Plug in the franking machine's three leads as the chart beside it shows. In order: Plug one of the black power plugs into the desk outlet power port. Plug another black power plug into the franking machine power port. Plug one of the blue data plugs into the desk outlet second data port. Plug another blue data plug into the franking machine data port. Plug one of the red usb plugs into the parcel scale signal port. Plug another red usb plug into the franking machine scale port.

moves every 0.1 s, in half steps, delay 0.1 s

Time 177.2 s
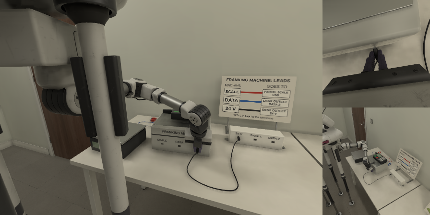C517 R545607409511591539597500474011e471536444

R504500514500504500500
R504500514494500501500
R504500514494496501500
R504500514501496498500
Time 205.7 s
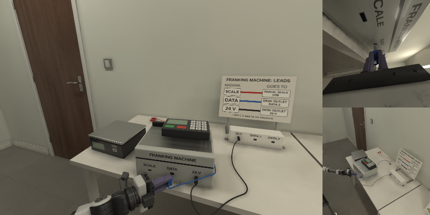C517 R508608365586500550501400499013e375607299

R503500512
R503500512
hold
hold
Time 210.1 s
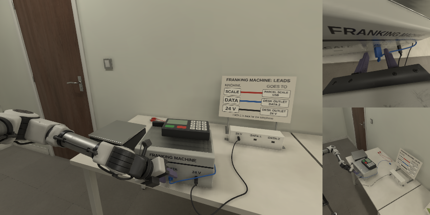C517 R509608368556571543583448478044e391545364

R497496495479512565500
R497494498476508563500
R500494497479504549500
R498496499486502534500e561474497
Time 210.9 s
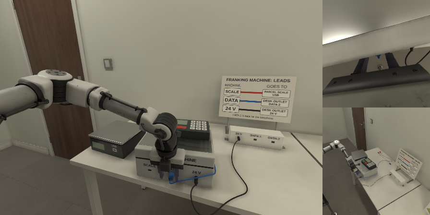C517 R508606366506597522596500474047e420520368

hold
R503500502500500500483
R506500505
R508500506
R505502507
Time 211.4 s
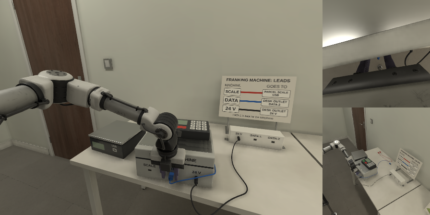C517 R509606367506597522596500474030e421521368

hold
R502500501
R502500501500500500470
hold
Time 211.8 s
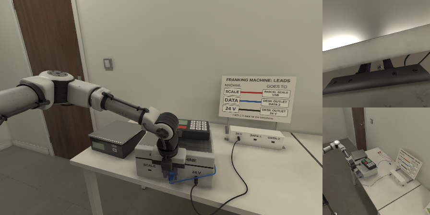C517 R509606367506597522597500474023e421521368

hold
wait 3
R498500499
R497500495
R495500491
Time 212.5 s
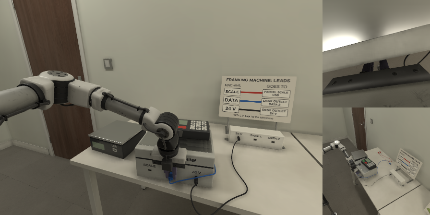C517 R510606367506597522596500474016e421521368

R494498482
R490494474
R489486469
R490470467
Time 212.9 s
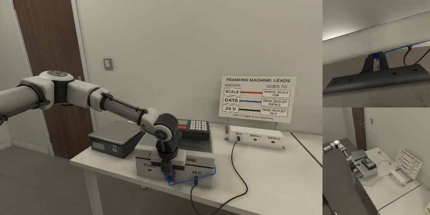C517 R509606364506597522596500474016e421521368

R497458465
R515452461e522470495
R539454454e543474493
R573468453e577492489
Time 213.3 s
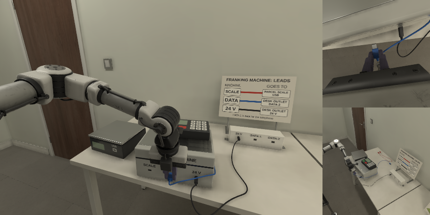C517 R510597357506597522596500474016e422517368

R602486455e603506482
R622496461e622514471
R630500468e621518463
R621502479e609520459
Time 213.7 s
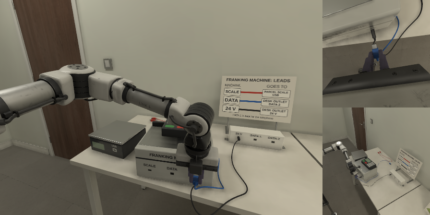C517 R532594348505597522597500474016e442517364

R603502489e587520461
R574502497e559516470
R546500503e536506480
R522500505
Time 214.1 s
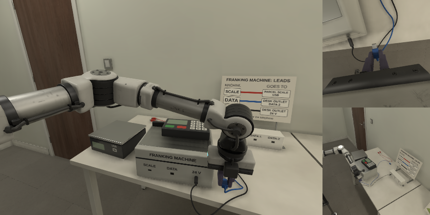C517 R551594345506598522597500474016e461521356

hold
hold
hold
B501499500
B504495500
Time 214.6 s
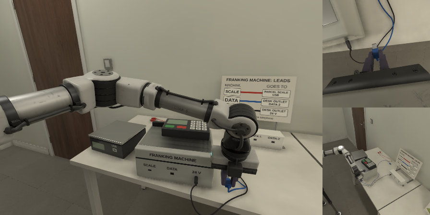C517 R552594346506597522597500474016e463521355

B509490500
B514484500
B518479500
B521474500
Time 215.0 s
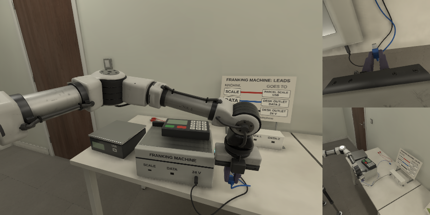C517 R557594350506597522597500474016e466521358

B525470500
B529466500
B532463501
B534460501
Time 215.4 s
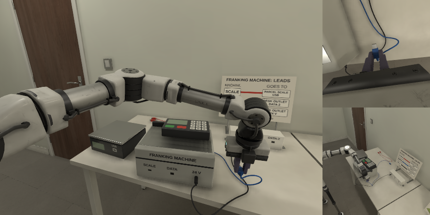C517 R570594361506597522597500474016e479521368

B535458500
B536456500
B537455500
B538455500
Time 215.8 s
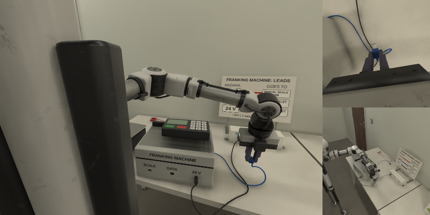C517 R588594375506597522597500474016e496521383

B537456500
B536458501
B534459501
B532462500
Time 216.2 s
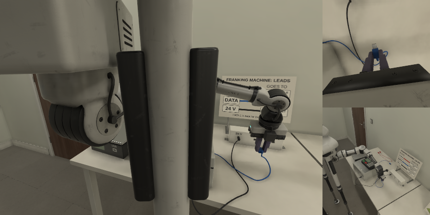C517 R606594391506597522597500474016e514521398

B529465500
B526469500
B523473500
B519478500
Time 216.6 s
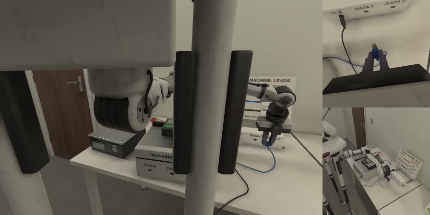C517 R620594403506597522597500474016e529521410

B514483500
B510488500
B505493500
hold
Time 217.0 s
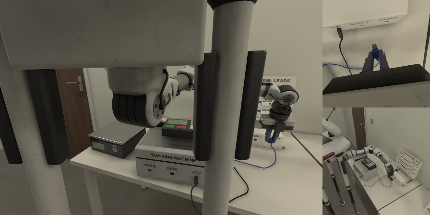C517 R627594408506597522597500474016e537521417

hold
hold
hold
hold
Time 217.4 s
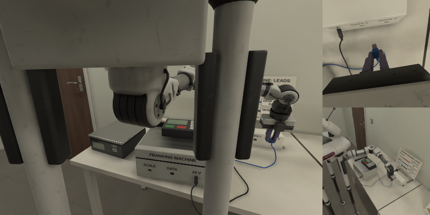C517 R627594408506597522597500474016e537521417

R501488508500502500500
R504478518500506500500
R506472531500510500500
R510476536502512501500
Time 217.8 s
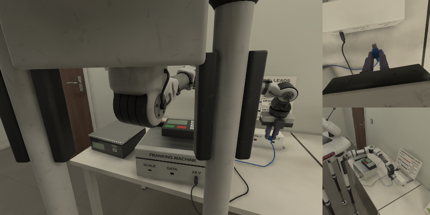C517 R628591410507597521596500471016e537520417

R511486537503510500500
R514496531501508498500
R511508521
R509514512500502500500
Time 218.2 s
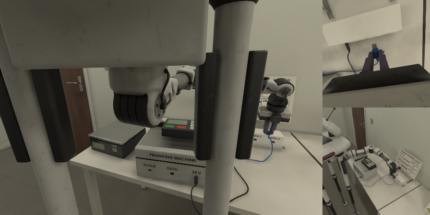C517 R630589418508597522594500465016e536520418

hold
R502504501
hold
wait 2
R504508498e505498497
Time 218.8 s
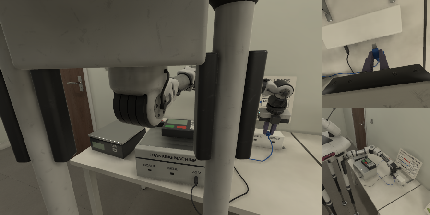C517 R631590418508597522594500465016e537521417

R508518496e509506495
R516534492e519516489
R524548489e525526484
R528554487e528530481
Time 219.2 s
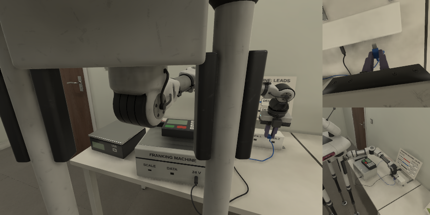C517 R633596417508597522594500465016e539523416

R526552487501500498500
R519542489
R512526494
R507512498
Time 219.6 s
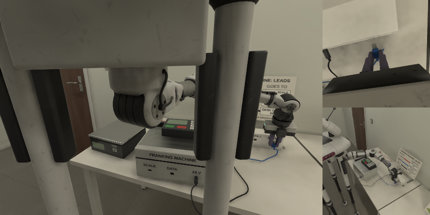C517 R638605415509597522594500465016e545529412

R503504500
hold
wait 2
R504498501502500501500
R510498503
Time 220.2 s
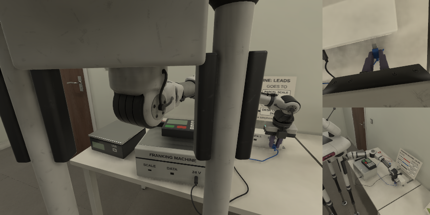C517 R638606415509597522594500465016e546530412

R515496507
R514496511
R511498511
R509500512502500501500
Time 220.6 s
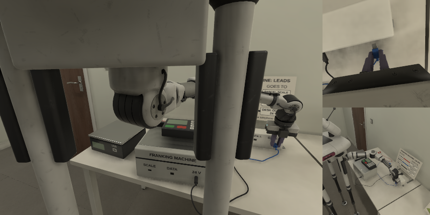C517 R641605416508597523594500465016e548530410

R504500511
R503500510
hold
hold
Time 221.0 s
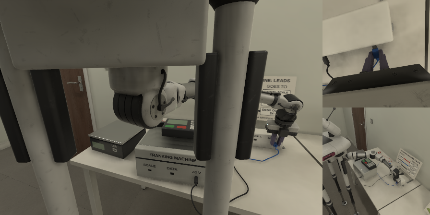C517 R642605418507597523594501465016e549531409

hold
R502498507502500497500
R504500511505500497500
R506500515
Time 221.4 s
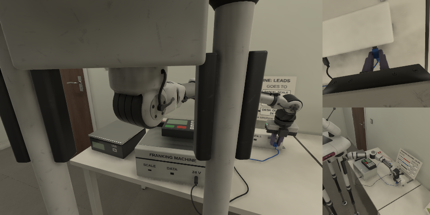C517 R642606419508597523594501465016e549531409

R508500519
R508500519505498497500
R508500519508498496500
R508500519505502497500
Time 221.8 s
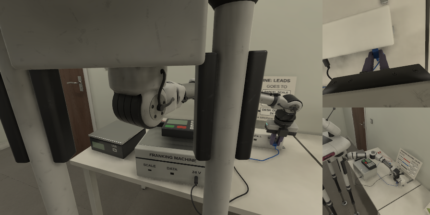C517 R643606420508597525594501466016e550532408

R506500518500506500500
R506500518496502499500e504496498
R504500511494496501500
R504502511501496498500
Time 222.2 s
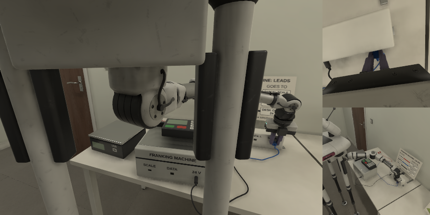C517 R643605421507597521594501465016e550531408

R504502511508500496500
hold
hold
R504502514508498496500
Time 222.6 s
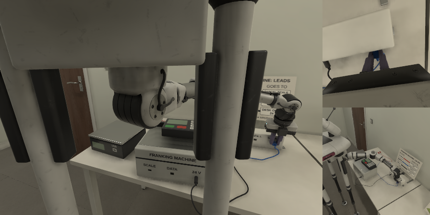C517 R643606421508597523594501465016e550531408

R506502515511498496500
R506500515505502497500
R506500515498504499500
R506500515497500500500
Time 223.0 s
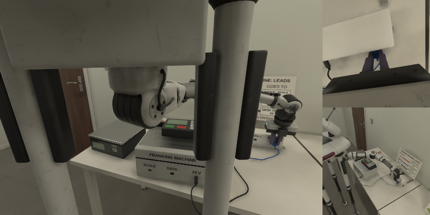C517 R643606421508597524593501464016e550531408

R506500515497496500500
R506502515501498498500
R506502515507500495500
hold
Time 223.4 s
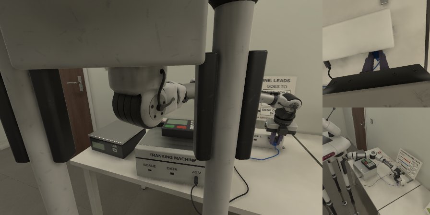C517 R643605421507597522594501465016e551532407

R505502517505500497500
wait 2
R504502511
R502500507503500500500
R500500503500500500500
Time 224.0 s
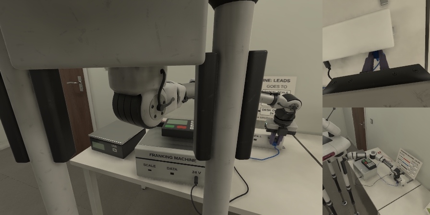C517 R643606421507597523594501465016e550531408

R500500497
hold
hold
hold
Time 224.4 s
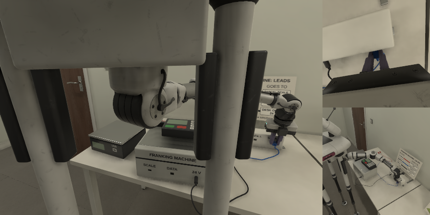C517 R643606421508597523594501465016e550531408

R500500500500500500516
hold
hold
R500500500
hold
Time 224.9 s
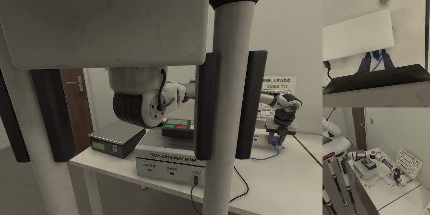C517 R643606421508597523594501465032e550531408

hold
R500494500
R500486500
R500470500
R498452499500500500506
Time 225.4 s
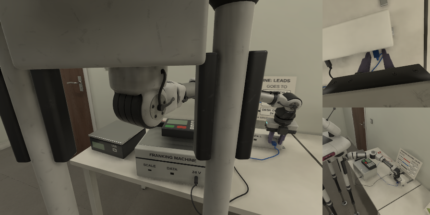C517 R643604421508597523594501465032e550531408

R500426497e495454503
R498402499e492444504
R496386505504498495500e484434508
R490386513509496489500
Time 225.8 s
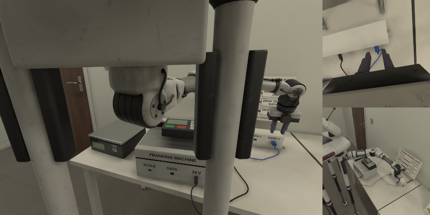C517 R643587420508597523594501465036e548523409

R481402528517496478500
R470420545526496464500
R456440565538498451500e383446555
R448452576546500442500e369456552
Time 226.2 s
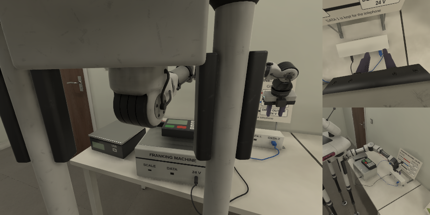C517 R638568427526589538593487467038e537510416

R438460581551510441500e362474546
R436462582553518445500e361500541
R434470580554528454500e357526535
R432478579554536461500e355554528
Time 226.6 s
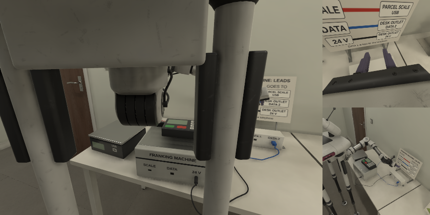C517 R625559444559552562580467450038e508504425

R425488579552546472500
R419496576554554484500
R411504575550560498500
R406514571543562513500
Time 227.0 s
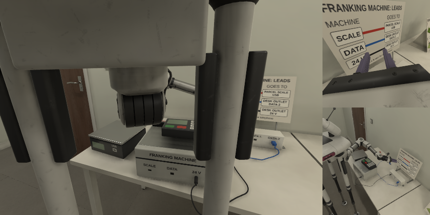C517 R609557460585519549552481417038e477517429

R402526573535560530500
R404542577525558543500
R413552581515552552500e509470502
R423560582506546561500e550460514
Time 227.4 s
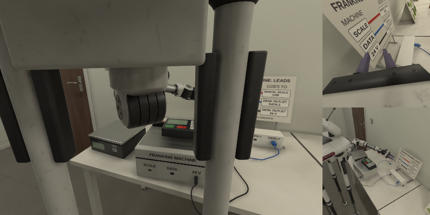C517 R589563475593533516514508401038e457524424

R429568577498538567500e588450521
R429572571494530569500
R440576557493522558500
R453584540492514545500
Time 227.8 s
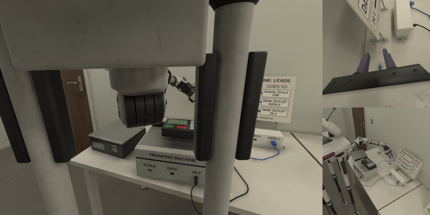C517 R574577490570571493485506401038e472516428

R473594522496508528500
R490590510499502514500
R499572502
R503544500
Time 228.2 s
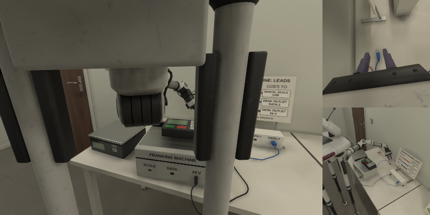C517 R569595494556582488479499402038e485522430

R502522501
hold
hold
hold
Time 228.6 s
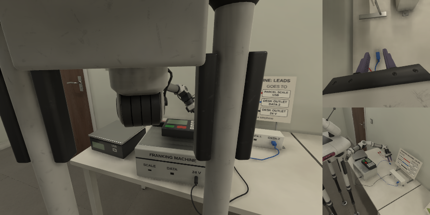C517 R569599494556582488480500402038e486526431

hold
R497518500500506500494
R494538501500510500500
R494554501500510500500
R496556502500508500500
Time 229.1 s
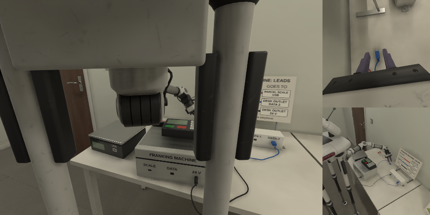C517 R568604494555582486475500403032e488529431

R497550500500506500500
R500538500
R500522500
R500512500
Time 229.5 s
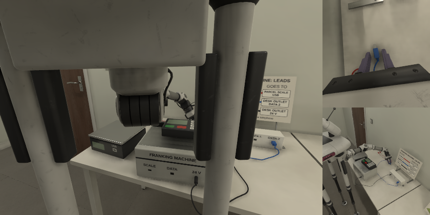C517 R568613495555582484472500404032e492537430

R500506500
hold
R500504500500500500468
hold
hold
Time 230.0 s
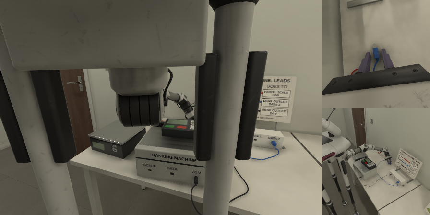C517 R568614495555582484472500404032e492538430

hold
hold
hold
hold
hold
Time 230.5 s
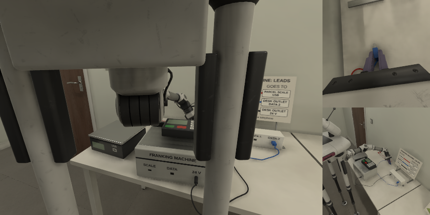C517 R568614495555582485472501404013e492538430

R501496498
R501486498
R500466500
R498446499
R501426493502502501500
